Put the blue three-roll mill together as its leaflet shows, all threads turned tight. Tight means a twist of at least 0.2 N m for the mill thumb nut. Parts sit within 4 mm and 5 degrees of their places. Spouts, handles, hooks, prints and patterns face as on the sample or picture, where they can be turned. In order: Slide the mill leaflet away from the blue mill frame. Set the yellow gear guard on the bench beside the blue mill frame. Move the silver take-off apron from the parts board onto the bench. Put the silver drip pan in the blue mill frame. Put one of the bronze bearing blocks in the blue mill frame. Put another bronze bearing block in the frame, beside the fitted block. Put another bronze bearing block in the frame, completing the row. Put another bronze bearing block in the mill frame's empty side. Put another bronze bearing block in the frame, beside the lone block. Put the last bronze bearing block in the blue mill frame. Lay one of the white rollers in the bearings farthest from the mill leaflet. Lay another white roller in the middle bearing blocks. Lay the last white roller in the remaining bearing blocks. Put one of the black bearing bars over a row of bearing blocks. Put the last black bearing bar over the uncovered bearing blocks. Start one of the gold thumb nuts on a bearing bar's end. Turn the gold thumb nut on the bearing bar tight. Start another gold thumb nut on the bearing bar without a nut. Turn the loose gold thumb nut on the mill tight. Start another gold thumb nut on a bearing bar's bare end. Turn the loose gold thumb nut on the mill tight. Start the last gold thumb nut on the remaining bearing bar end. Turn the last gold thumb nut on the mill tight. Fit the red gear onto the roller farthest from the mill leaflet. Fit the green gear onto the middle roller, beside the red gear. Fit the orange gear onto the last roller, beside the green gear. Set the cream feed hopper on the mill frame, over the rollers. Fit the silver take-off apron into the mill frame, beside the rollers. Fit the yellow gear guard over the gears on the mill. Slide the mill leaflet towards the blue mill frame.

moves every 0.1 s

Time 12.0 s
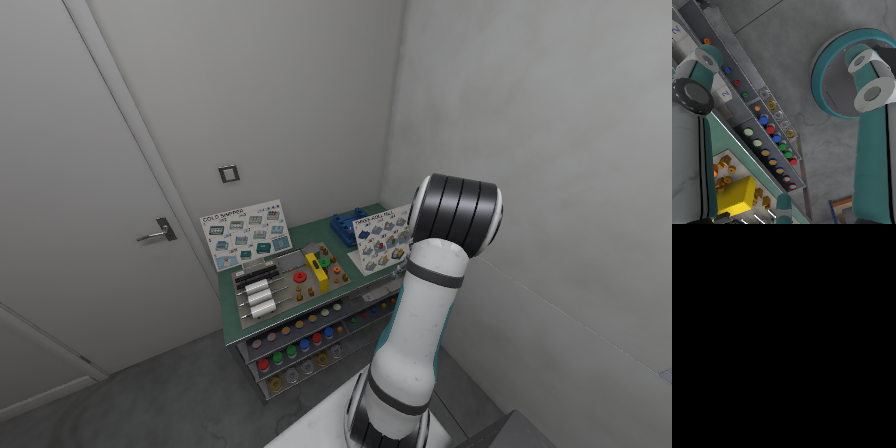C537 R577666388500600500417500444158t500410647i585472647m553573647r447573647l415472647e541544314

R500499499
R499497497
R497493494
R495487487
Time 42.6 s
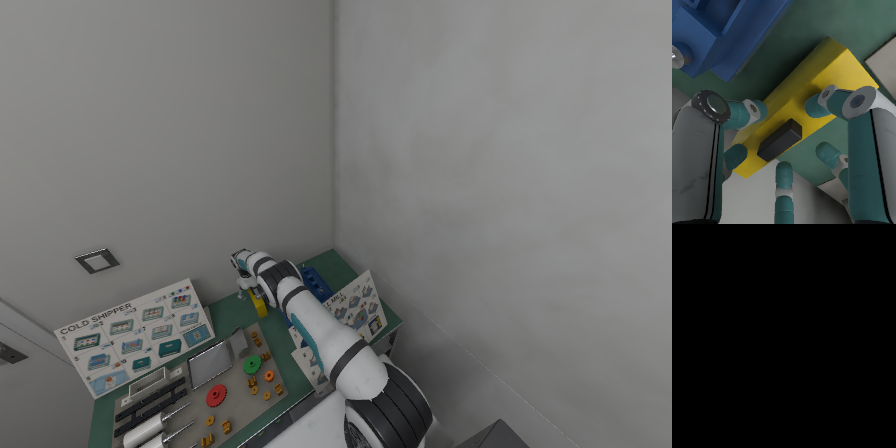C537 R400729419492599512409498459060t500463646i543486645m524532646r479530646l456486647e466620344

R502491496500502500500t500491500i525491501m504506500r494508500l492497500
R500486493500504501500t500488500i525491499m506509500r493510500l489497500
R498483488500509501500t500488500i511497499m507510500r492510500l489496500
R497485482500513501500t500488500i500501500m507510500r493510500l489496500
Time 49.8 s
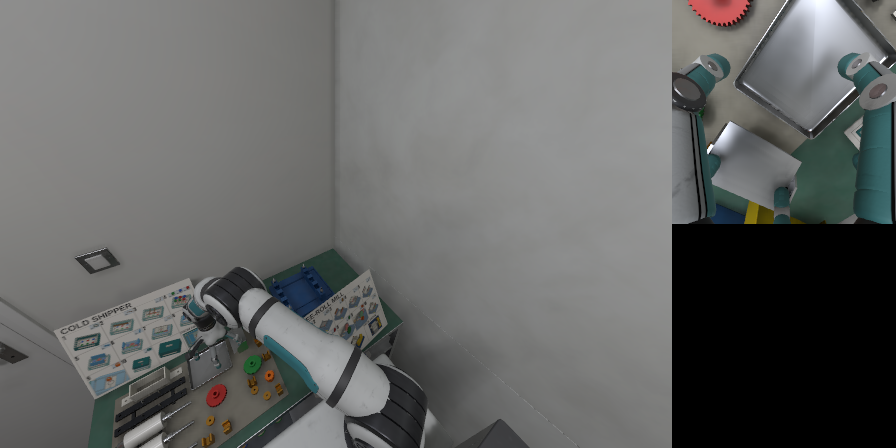C537 R384734357499600500465500594146t500418646i578474647m549567647r451562647l424479647e451601321

R501495504500494500500r503529490l485473490
R501496504500494500500r503530490
R502496504501494499500r503531489l484472489
R501495505501494499500l484471488
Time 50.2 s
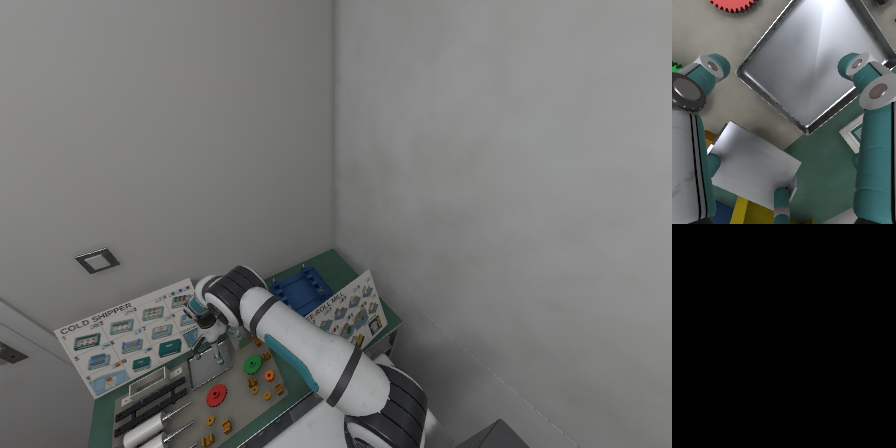C537 R384733359499600500456500590147t500418646i578474647m549567647r451562647l424479648e451601322

R501495505500493500500r504532489
R502496504500493500500r504533488l483470488
R502495504501494500500l482469487
R501495504501494500500r504534487l482468486
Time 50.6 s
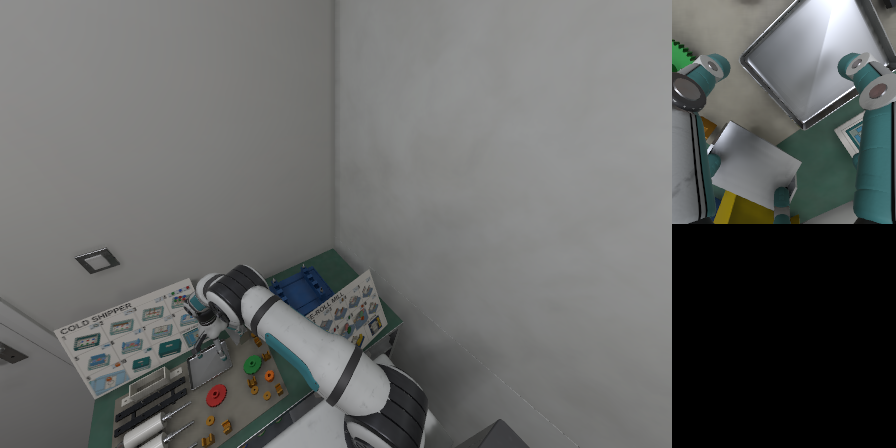C537 R384731361499600500447500585146t500418646i578474647m549567647r451562648l424479648e452601322

R501496504500494500500r504535487l481468486
R501497505500494500500r504536486l481467485
R501498505501494500500
R501498505501493500500r503537485l480466484
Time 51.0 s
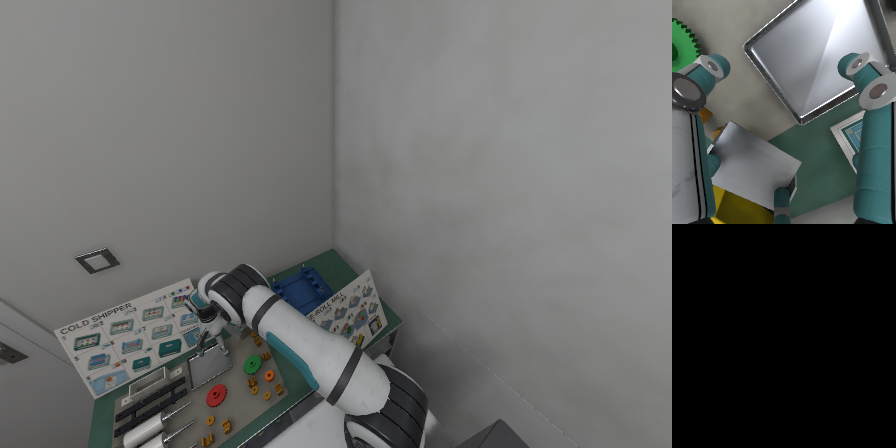C537 R384731364499600500439500580146t500418646i578474647m549567647r451562648l424479648e452602323

R501498505501493500500r503538485l480465484
R501498505501494500500r503538484l479465483
R501498505500494500500r503539484l479464483
R502498505500494500500r504540483l478463482
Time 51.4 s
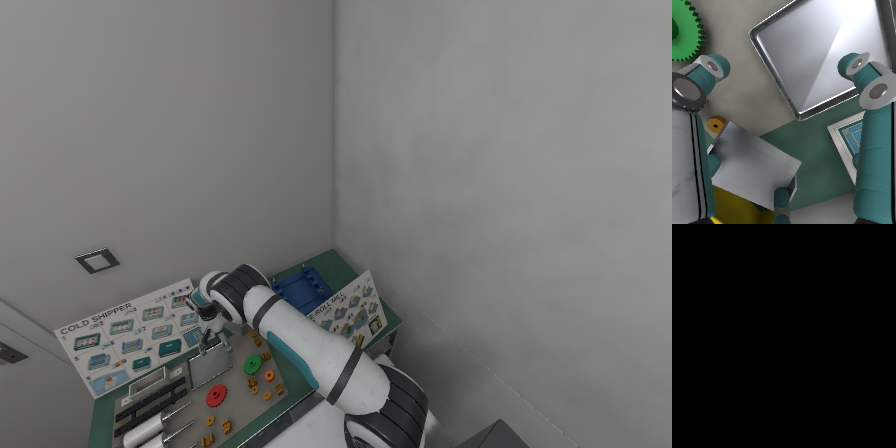C537 R384731366499600500431499573147t500418646i578474647m549567647r451562647l424479648e452603324

R502498505501494500500
R501498505501494500500r504541482l478463481
R501498505501494500500r504542482l477463481
R502499505501493499500r504542481l477463480
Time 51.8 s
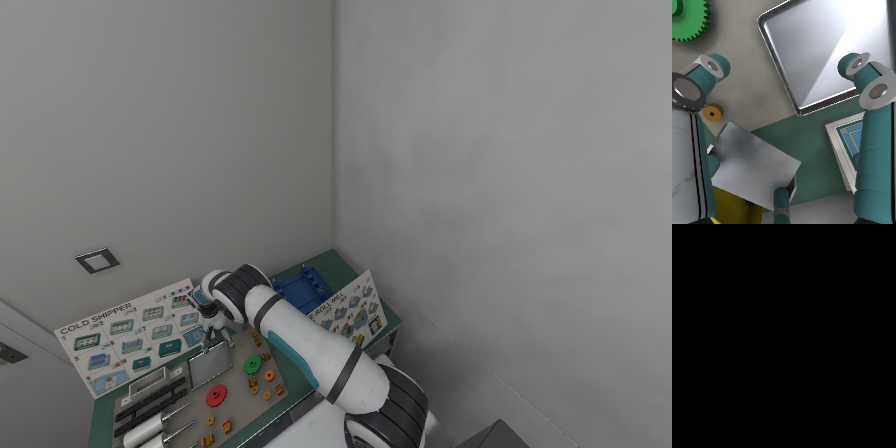C537 R384730368499600501425499566147t500418646i578474647m549567647r451562647l423479647e453604325

R501498505500493500500r504543481
R501498505500494500500l476462480
R501498505501494500500r504543480
R501498505501494500500r503544480l475462479
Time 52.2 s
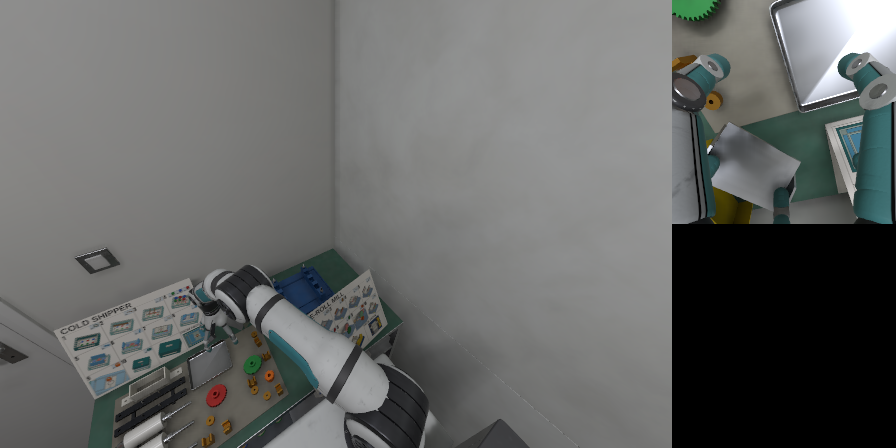C537 R384731371499600501418499558147t500418646i578474647m549567647r450562647l422479647e453606326

R501498505501494500500r503544480l476463479
R502498505501494500500
R502498505501493500500r503543480l476463479
R502499505500493500500
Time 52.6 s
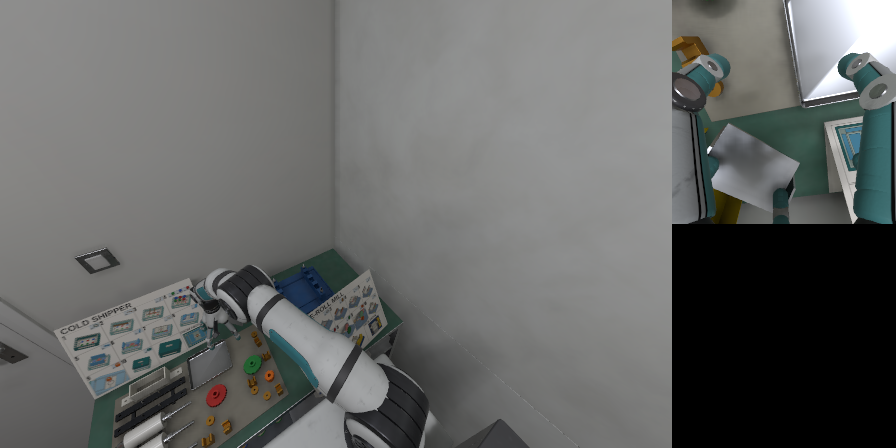C537 R384730373499600501413499549148t500418646i578474647m549567647r449563647l421480647e453607327

R501499505500494500500l476463479
R501500505501494500500r503544479
R501501504501494500500
R501501503501494500500r503544479
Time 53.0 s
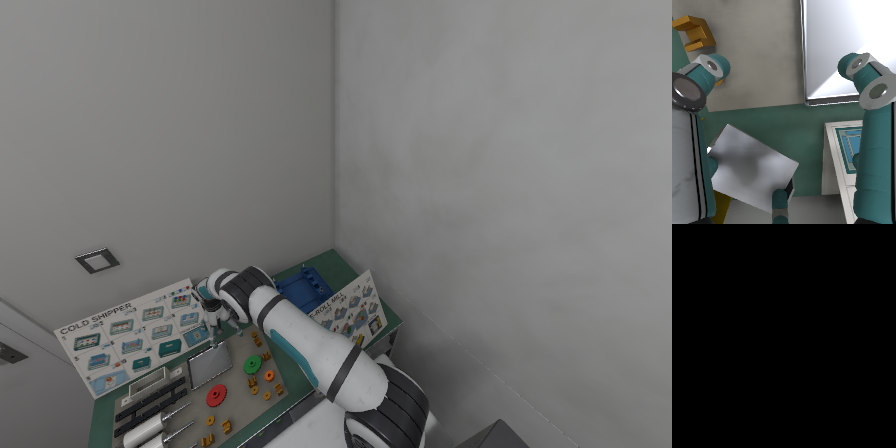C537 R384731375499600501409499541148t500418646i578474647m549567647r448563647l420480646e453609328

R501502503501494500500
R502503503501493500500l477463480
R502502503501493500500
R501501503501494500500
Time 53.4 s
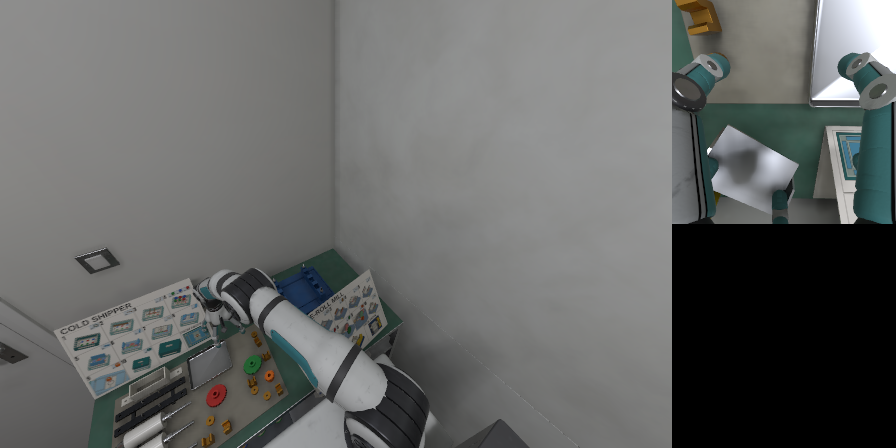C537 R384733377499600502405499531149t500418646i578474647m549567647r447564646l419481646e453611328

R501502503500494500500
R502503503500494500500
R502503503501494500500
R501502503501494500500r504542480
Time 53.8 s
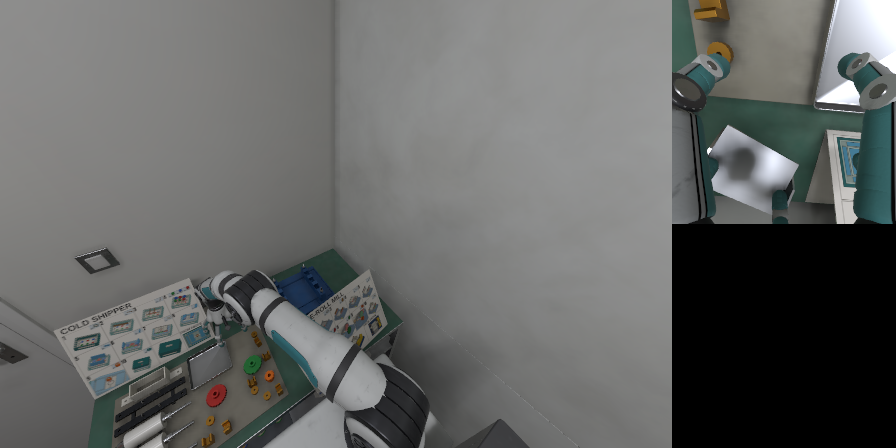C537 R384735378500600502402499522149t500418646i578474647m549567647r447564646l419481646e453614329

R501502503501493500500
R501502504501493500500
R501502504501494500500r504542481
R502502503501495500500
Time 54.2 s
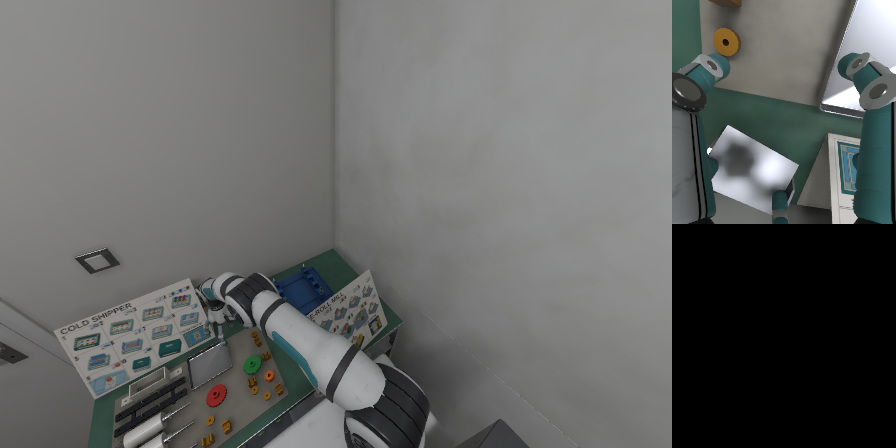C537 R384737380500600502401500512149t500418646i578474647m549567647r447564646l419481646e453617330

R501501502501495500500
R501501501500496500500r505542481l477462481
R502500500500498500500l478462481
hold
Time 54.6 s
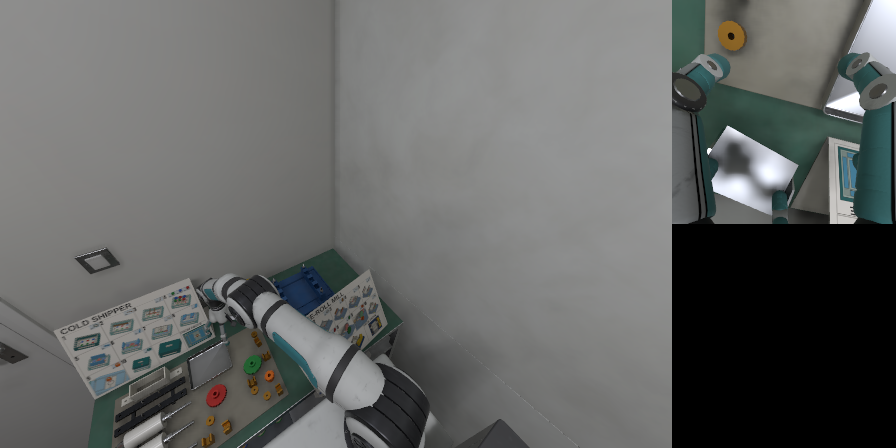C537 R384738381500600502400500506150t500418646i578474647m549567647r447564646l419481647e454619330

hold
R501498500r506541482
hold
hold
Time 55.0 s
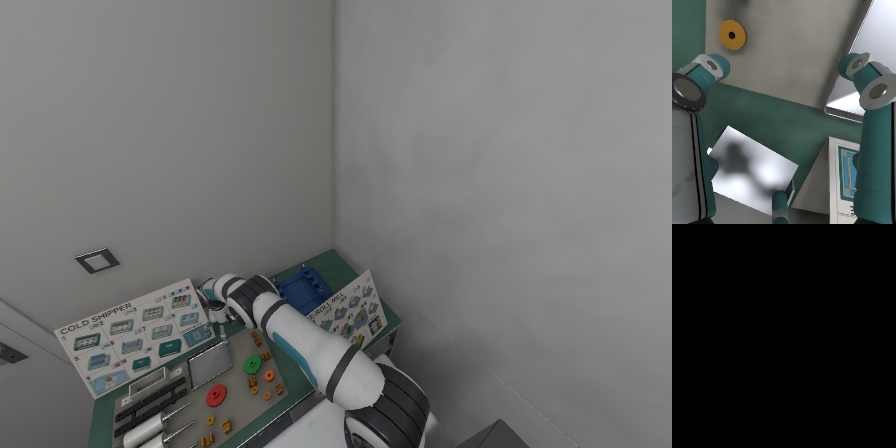C537 R384738381500600502400500506150t500418646i578474647m549567647r446565646l419482647e454619330

R502498499499500500500
R502499498498500500500
R502504499497499499500r506540483l479462481
R502508498497499499500r507540483
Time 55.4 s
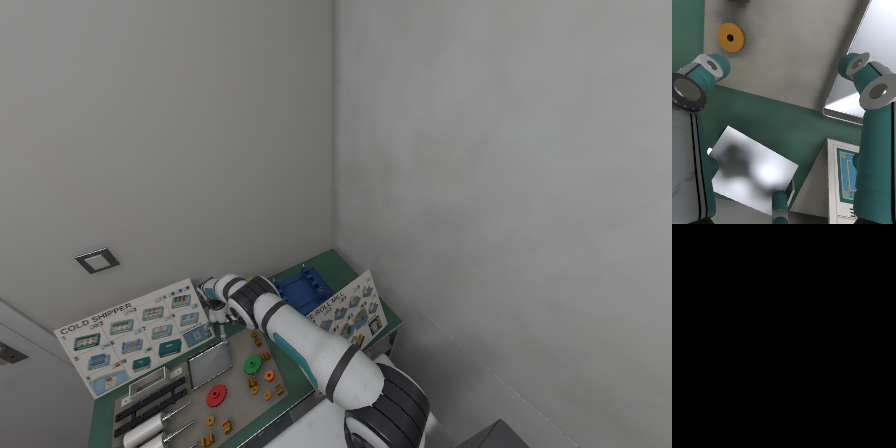C537 R384739381501600499400501505150t500418646i578474647m549567647r447565646l419482647e454622331

R502511498498500500500
R502511499499500500500
R502507500l480462481
R501503500r507540483
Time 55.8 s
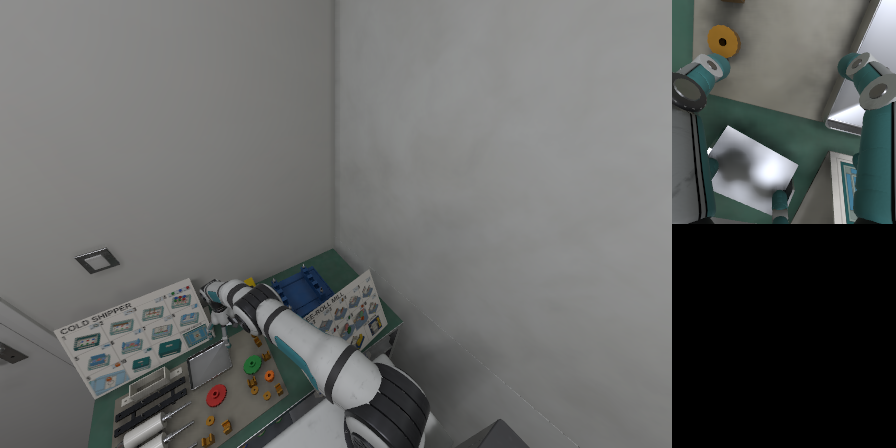C537 R384744380502600496400502505149t500418646i578474647m549567647r447564646l419481647e454629331

hold
hold
hold
Rt500503500i497501500m498498500r508512497l499483497
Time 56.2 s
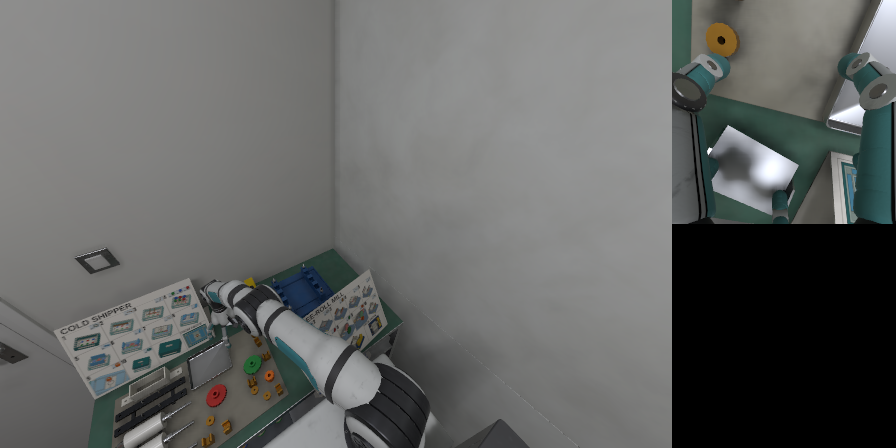C537 R384744380502600497400502505149t500418646i578474647m549567647r447564646l419481647e454629331

R501498501t500507500i493502500m496495500r509500500l507492499
R501498502t500504500i495502500m494493500r510496500l505494500
R502499502t500502500i496502500m498497500r505499500l505497500
R501499501t500501500i496502500m498497500r504498500l504499500
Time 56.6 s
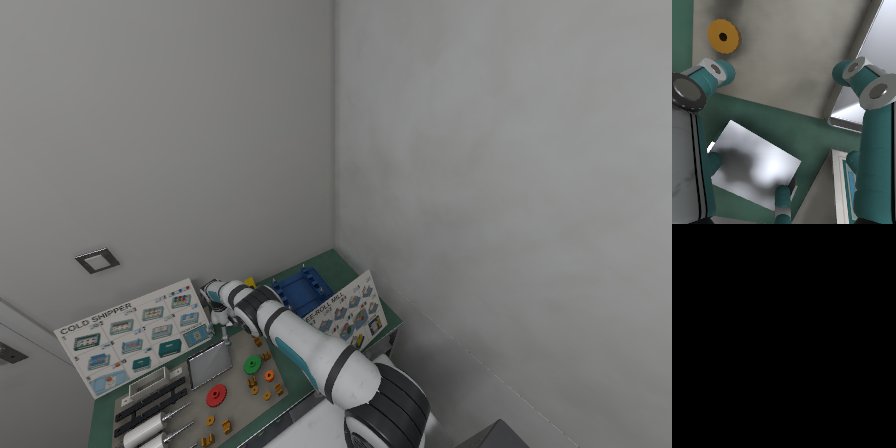C537 R384744381502600497400502505135t500423647i573476647m544561647r455559647l428478647e454630331

R501499501t500502500
Rt500503500
Rt500500501
Rt500505501i491503501m495493501r506493501l508503501
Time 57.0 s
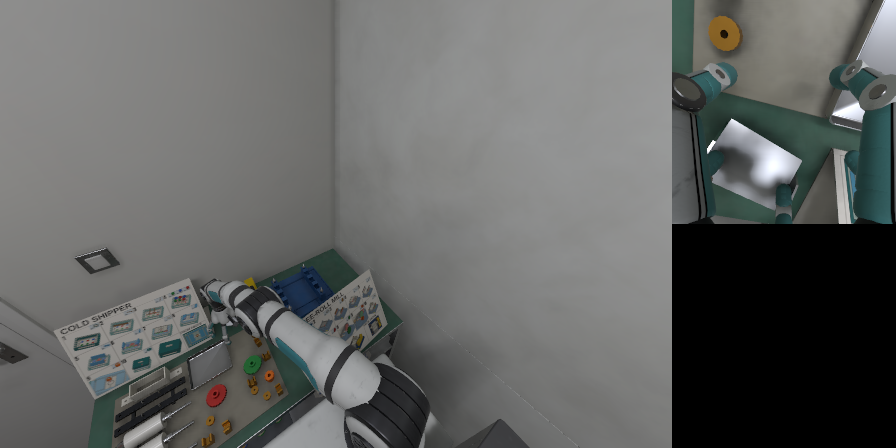C537 R383744382502600497400502505131t500425647i569478647m543559647r457558647l431478647e454631331

Rt500511501i482505501m489485501r511486501l517505501
Rt500516500i479507500m487482500r513482500l522507500
Rt500498499i507498499m504505499r496506499l494498499
R502497500m508511499
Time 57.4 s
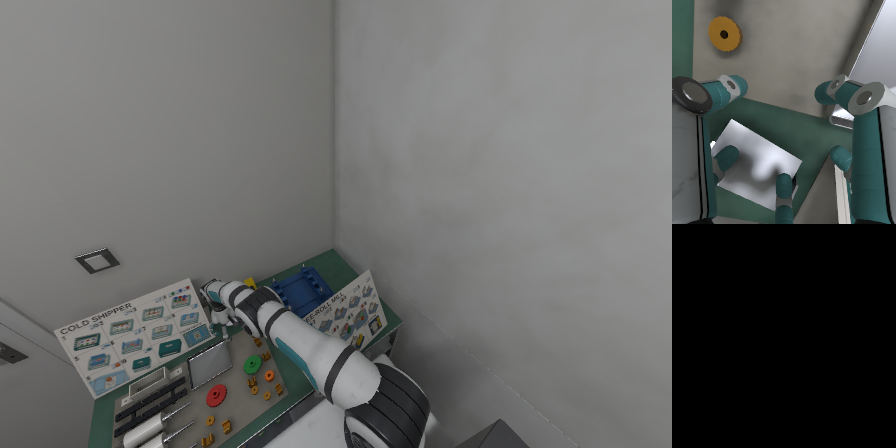C537 R384744382502600497400502505109t500434647i558481648m536550648r464549648l442481648e454631331

R502494500
R502490499
R502486498500499501500i502499500
R502486496500497501500t500509500i496501500m498498500r502497500l503501500
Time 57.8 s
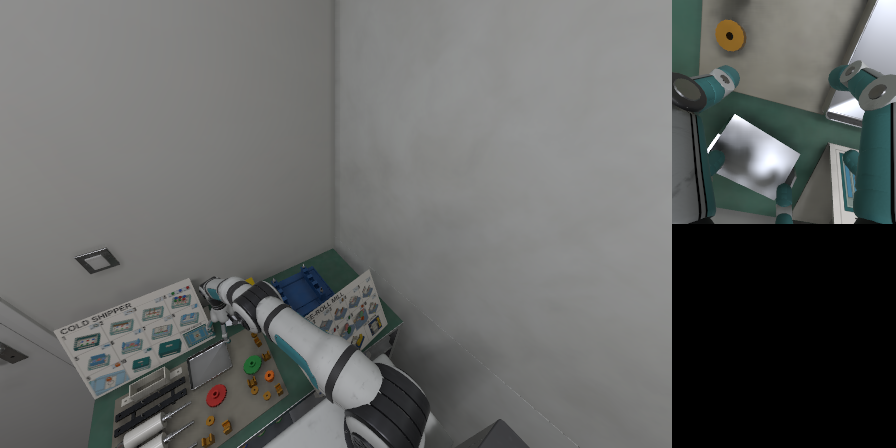C537 R384740381501600497400501504128t500428647i569478647m542558647r458558647l432478647e454626331

R502490494500496502500t500512500i492502500m496494500r504494500l507502500
R503495493500495502500t500513500i489503500m494492500r506491500l510503500
R504498492500494502500t500507500i489503500m493491500r507491500l511504500
R503499492500494503500i489504500m493491500r507490500l511504500
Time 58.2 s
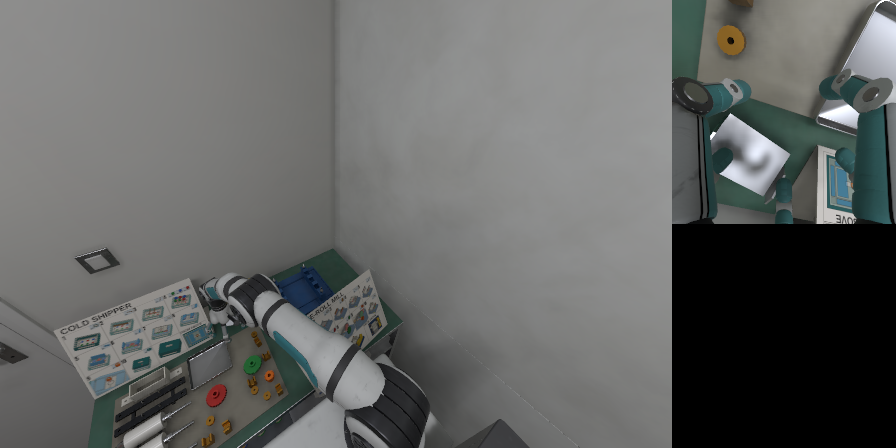C537 R384739378498600497400498495104t500441647i557481647m536549647r464549647l443481647e454619331

R503500492500494503500t500502500i489504500m493491500r507490500l511504500
R504500492501494503500t500504500i489504500m493490500r507490500l511504500
R504500492501494503500t500506500i489504500m493490500r507490500l512503500
R503500492500494502500t500508500i489504500m493490500r507491500l512503500
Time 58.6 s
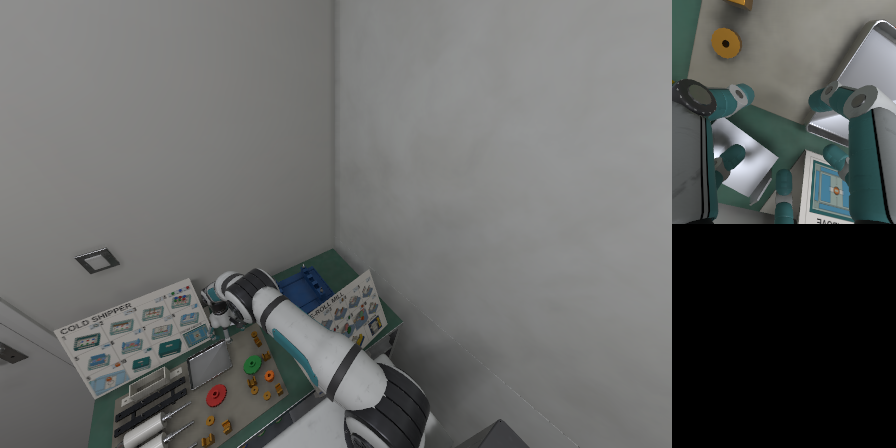C537 R385739375494600497401494486082t500446647i545486647m528538647r473538647l456486647e454613330

R503501492500494502500t500510500i488504500m493490500r507490500l512503500
R503501492501494503500t500511500i488504500m493490500r507490500l511504500
R504501492501494503500t500511500i488503500m493490500r507490500l511504500
R504500492500494502500t500511500i489503500m493490500r507490500l511504500
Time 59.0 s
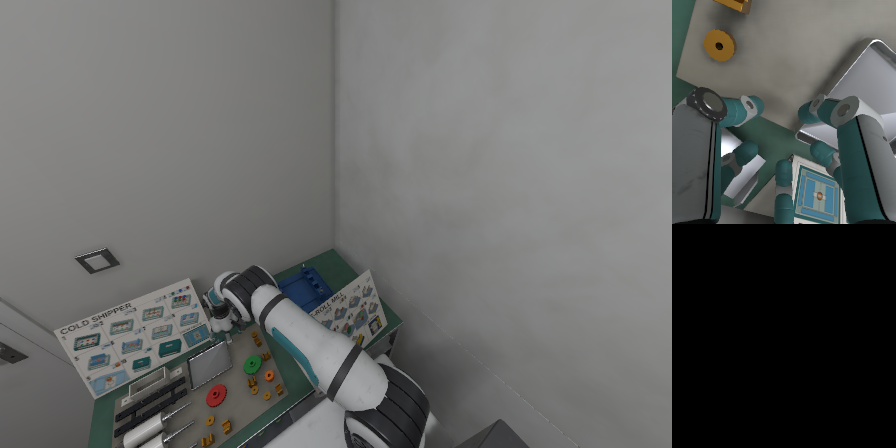C537 R386740371491600498403490477055t500459647i531490647m519527647r481526647l469490647e454610329

R503500492500494502500t500511500i495502500m497495500r504495500l505502500
R503501492501494503500t500511500i495502500m497496500r503496500l505502500
R503500492501494503500t500503499i496502498m497496498r503496498l504501498
R503500492501494503500t500509496i484505493m490486493r510487493l516505493
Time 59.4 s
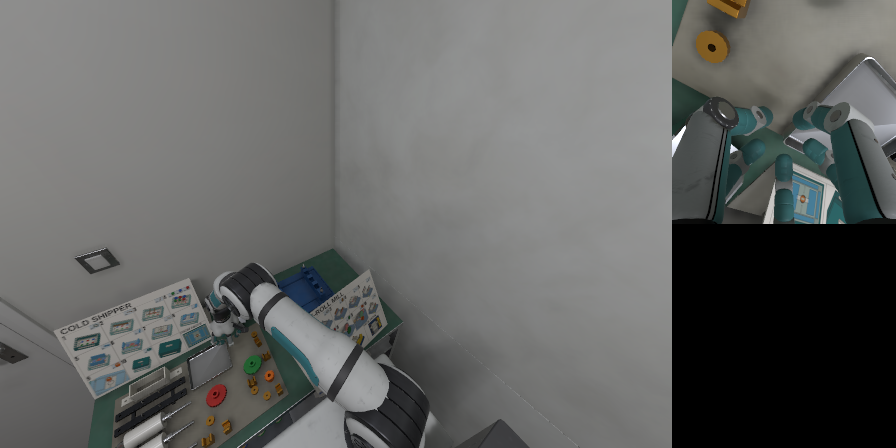C537 R387741368487599498406487468038t500469646i524492646m515521646r485520646l475492646e454606329

R503501492501494502500t500503500i499500500m499499500r500499500l501500500
R504501492501494502500r498503502
R503500492501494503500i506498503m504505503r496505503l495498503
R503500492501494503500t500501500i504499501m502503501r498503501l497499501
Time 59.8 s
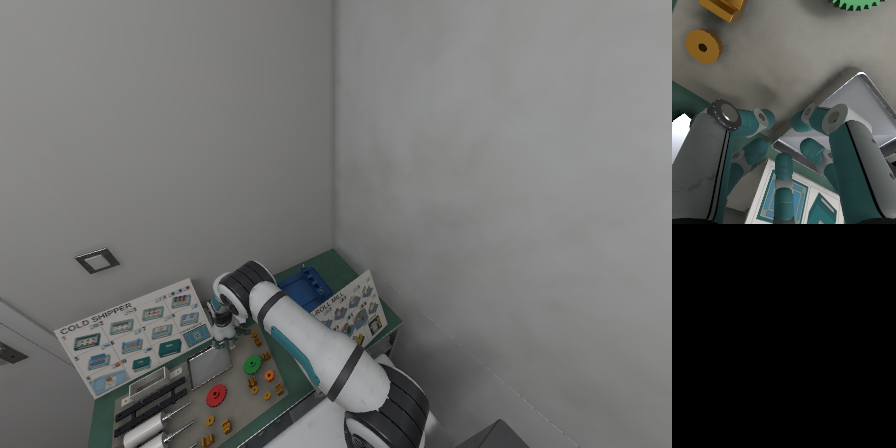C537 R387742365483599498410484459035t500473647i523492646m514520646r485520646l477492646e454604328

R503500492501494503500t500501500
R503501493501494503500
R504501492501494502500
R503500492502494502500
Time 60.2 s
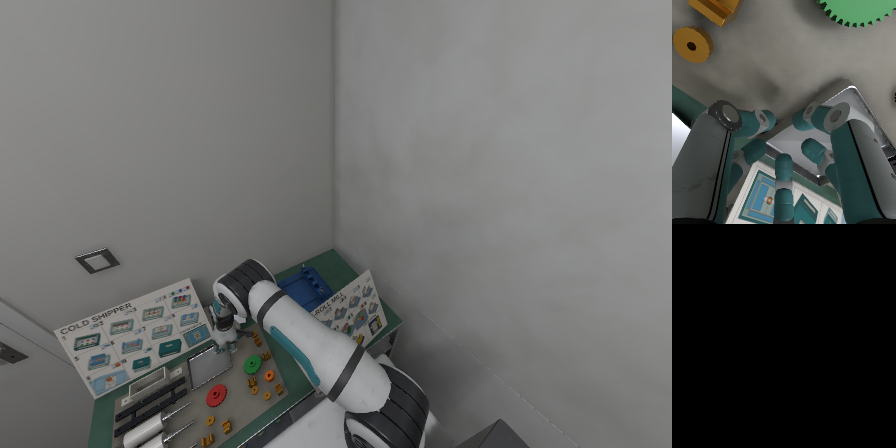C537 R388743361480598498415482450036t500474646i525492646m515521646r485521646l476492646e454602327

R503500492502494503500
R504501492501494503500
R503501493501495502500
R503500495501496502500
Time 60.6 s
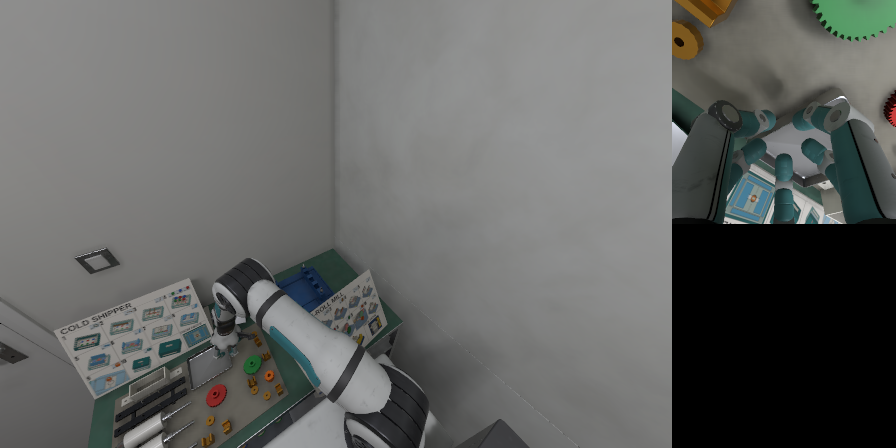C537 R389743358477597498420480443036t500474646i525492646m515521646r485521646l476492646e454600326

R502499497
R502499498500499501500
hold
hold
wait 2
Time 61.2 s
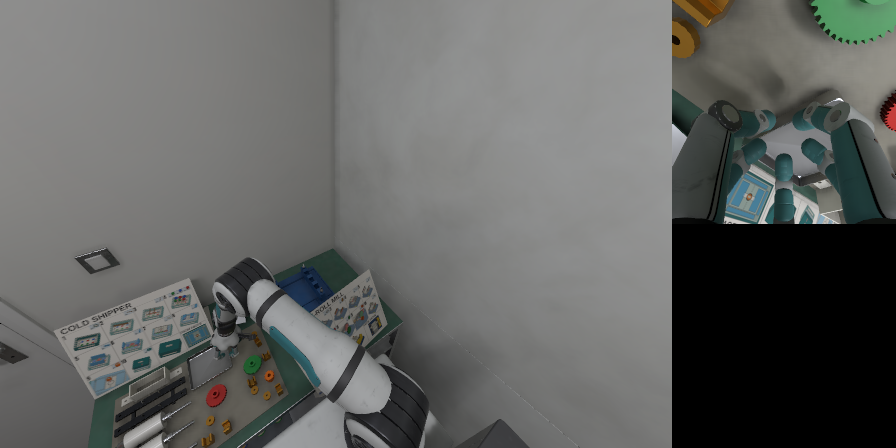C537 R389744358476597498422479441036t500474646i525492646m515521646r485521646l476492646e454600326

R501501500
R501505500
R502509499
R502512499500500499500
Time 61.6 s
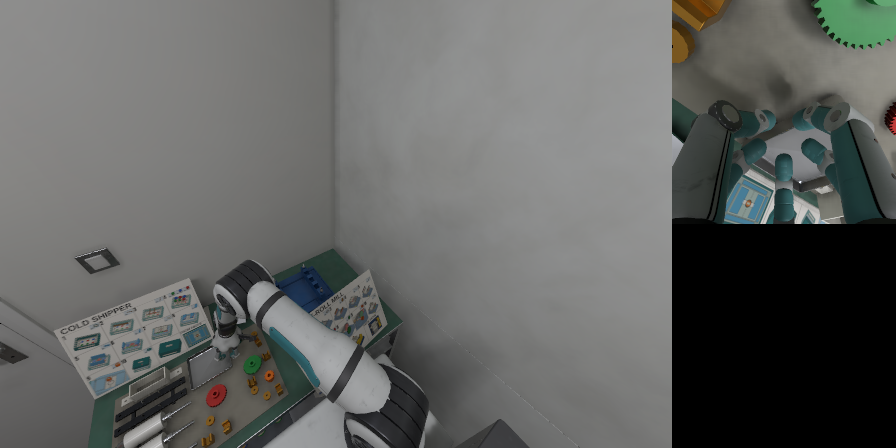C537 R389747357476597498422479441036t500474646i525492646m515521646r485521646l476492646e454602326

R502513499
R501510500
R502506500
R501502500
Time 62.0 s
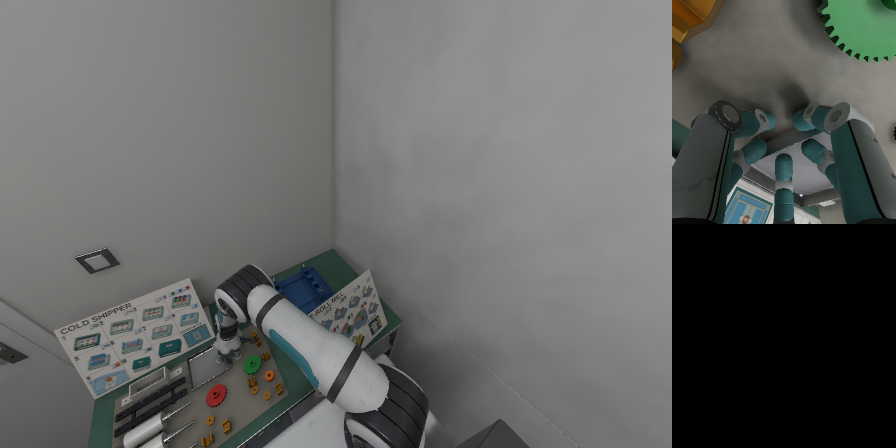C537 R389751358477597498421480441036t500474646i525492646m515521646r485521646l476492646e453606327

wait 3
Rt500501500i499500500m499499500r501499500l501501500
Rt500504500i496501500m497496500r503496500l504502500
hold
Rt500504500i496501500m497496500r503496500l504501500
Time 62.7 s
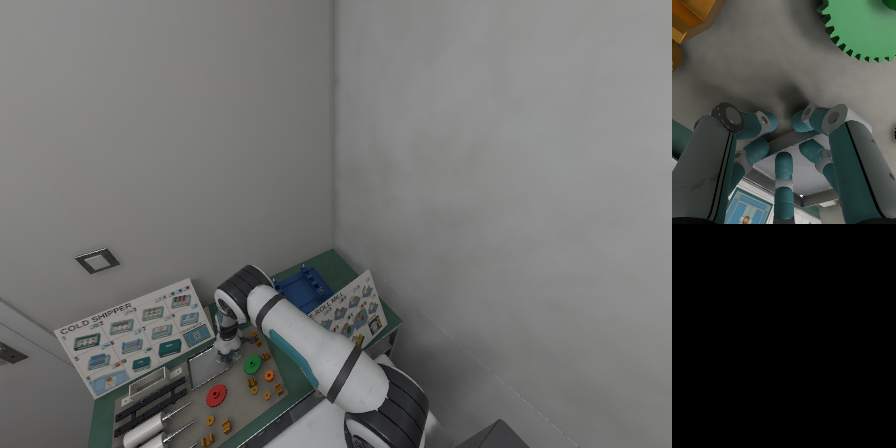C537 R389751358477597498421480441029t500477646i523493646m513518647r487518647l478493646e453606327

Rt500504500i496501500m497496500r503496500l505501500
Rt500504500i496501500m497496500r503496500
Rt500504500i496501500m497496500r503496500l505501500
R502499500t500504500i495502500m497496500r503496500l505502500
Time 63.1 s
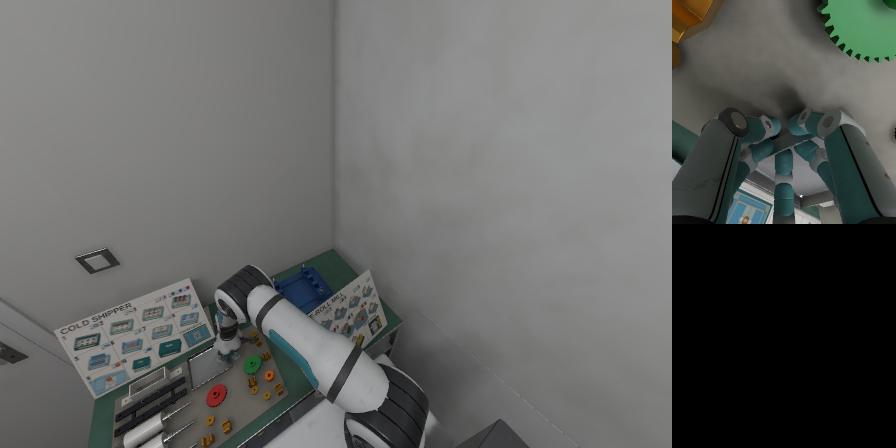C537 R389751357477597498421480441020t500482646i518494647m510514647r490514647l483494647e453606327

Rt500504500m497495500r503496500l505502500
Rt500504500i495502500m497495499r504495499l505502500
Rt500504500i495502499m500500499r500500499l505502499
Rt500504500i494502499l506503499
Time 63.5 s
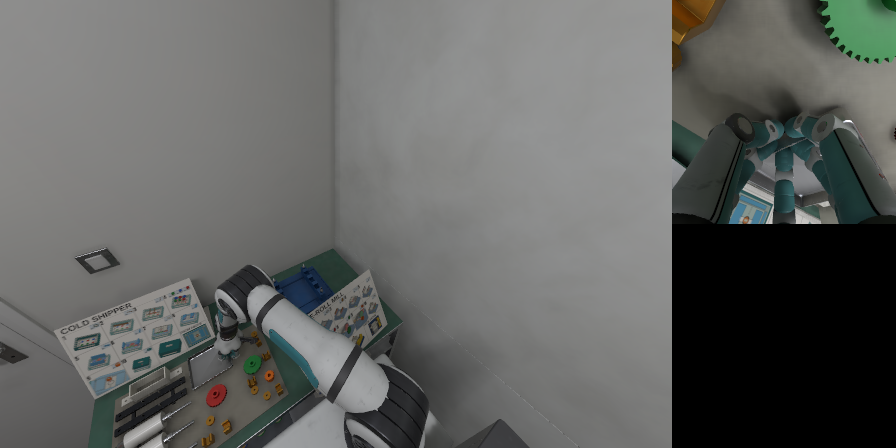C537 R389751358477597498421480441012t500486646i514495647m508512647r492512647l487495647e453606327

Rt500504500i494503499l506503499
Rt500505500l506503499
Rt500505500i494502500l508503502
Rt500506500i493502501
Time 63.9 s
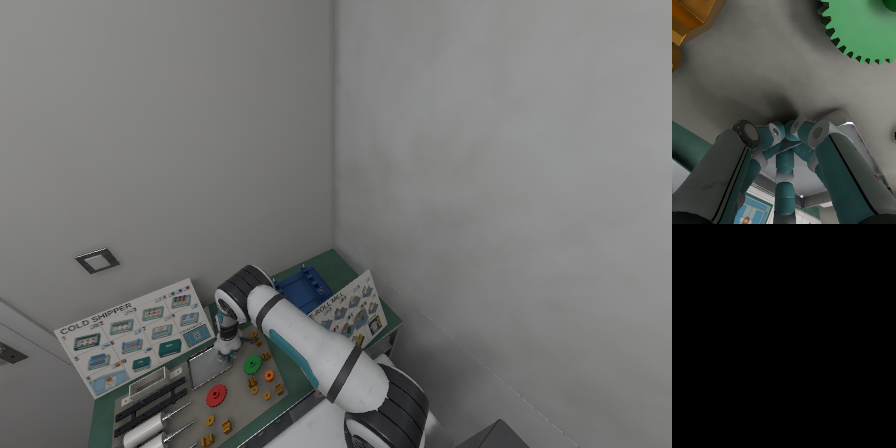C537 R389751358477597498421480441013t500490648i511497648m509514647r491514647l490497650e453606327

Rt500506499i492502501
Rt500505497i493502496m498495498r503495498l509503494
Rt500506495i494502493m497494497r503494497l510503493
Ri494501493
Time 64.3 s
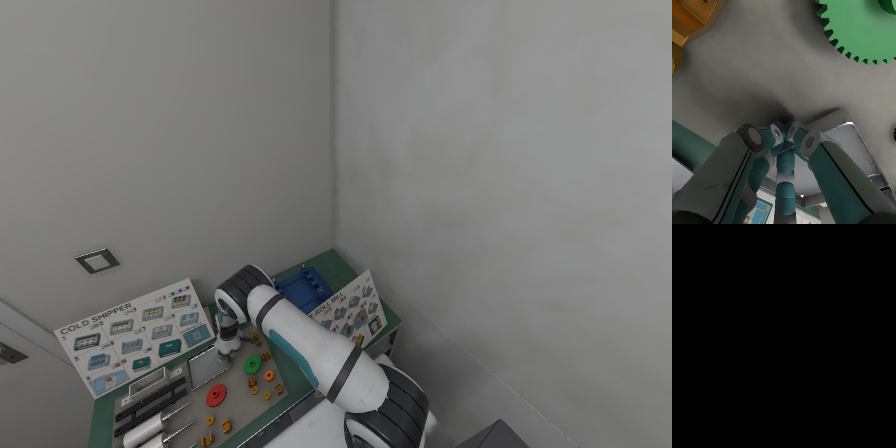C537 R389751358477597498421480441013t500490648i509498649m509514647r492515647l492498651e453606327

R500499500500500501500t500505497i495501495
R501498499499500502500t500504497l508503495
R502496500498500503500
R503492500497499504500
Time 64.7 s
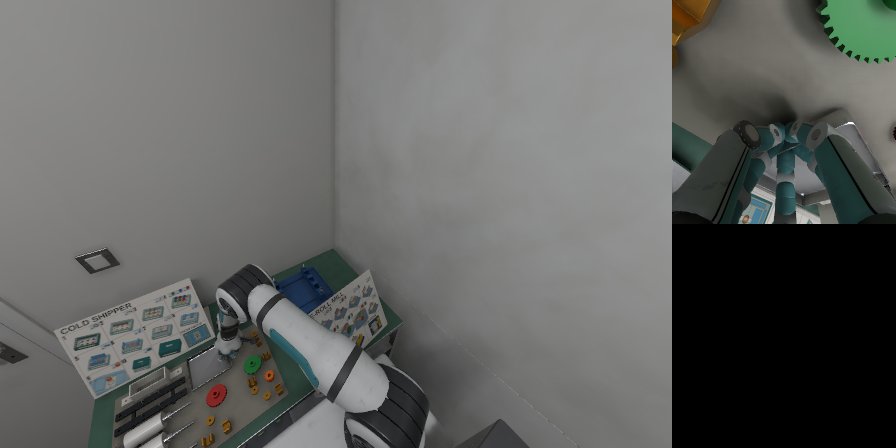C537 R389751357474597497422477442012t500490647i510497647m509514647r492514647l491498649e454606327

R503487500496499506500i495502497
R502484501495499507500l508504496
R501484501495499507500t500504498i495503497l507504496
R502486500496499506500
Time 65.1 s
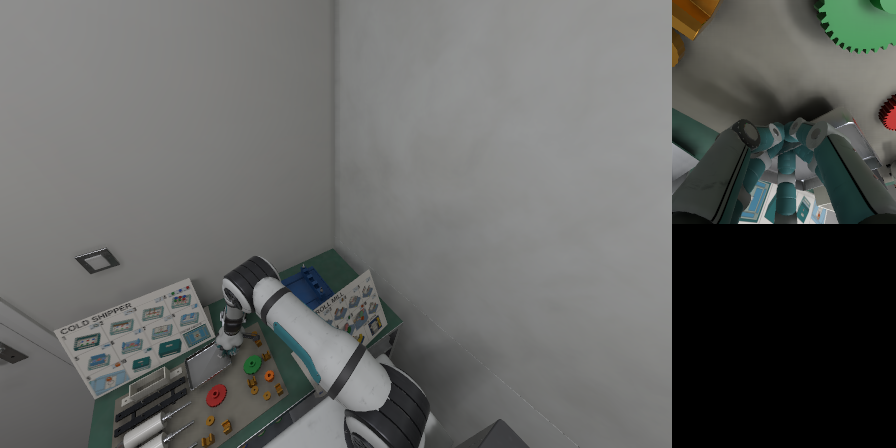C537 R390745357466594490425467443014t500490647i510497647m509515647r492516647l491498650e457602330

R501490500498499504500
R501495500i496503497l507504496
R501497500t500504497
Ri496504497
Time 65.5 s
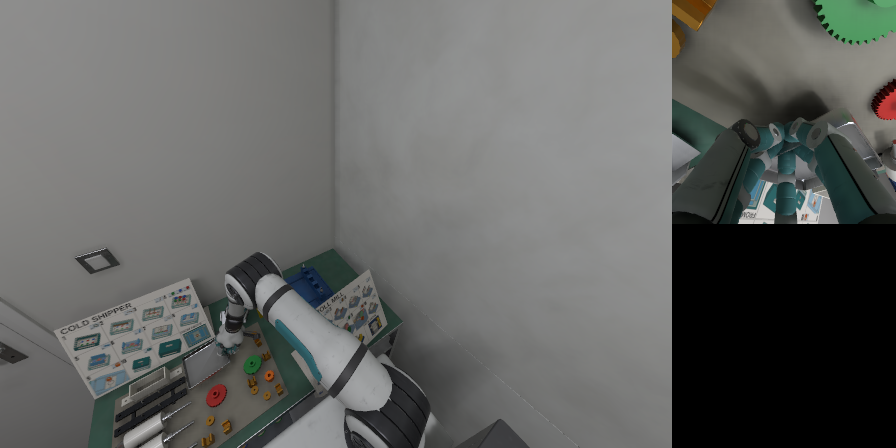C537 R389743357463592488427464442014t500490647i510497647m509515647r492516647l491498649e458600331

hold
Rl506505496
Rt500504498
Ri496504497
Rt500503498
Ri497504497
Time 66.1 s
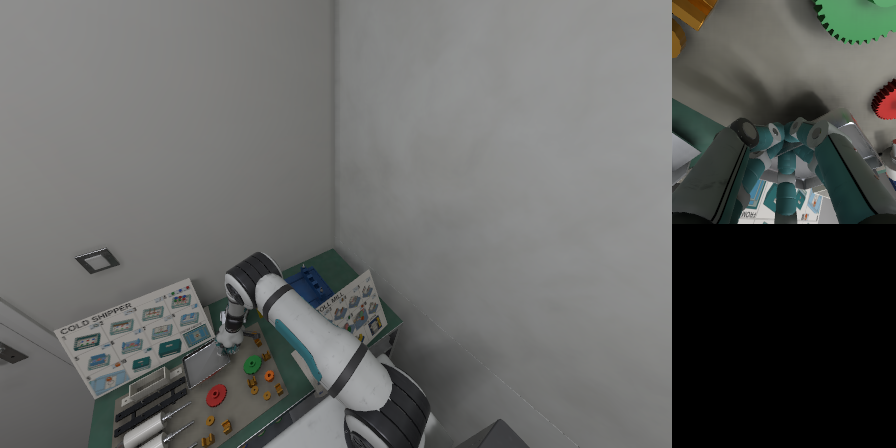C537 R389743358463592488427464443014t500489646i510497647m509515647r492516647l491498649e458600331

hold
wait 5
Ri497505498l505505497
hold
Rt500503498
